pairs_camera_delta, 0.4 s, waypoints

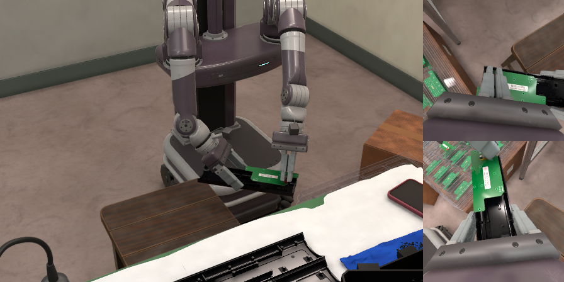R 83 102 1693, 70 68 22, -26 53 -80, 71. L 207 99 1631, -10 99 1, -96 -10 25, 7. Camera 1547, -2 -83 -55

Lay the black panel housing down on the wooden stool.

R: position x=+0 y=+0 z=+0 rotation rx=+0.2 ry=-0.4 rz=+0.6 grip=-10 | L: position x=-52 y=-3 z=+15 rotation rx=+2.8 ry=+0.5 rz=-0.1 grip=-7
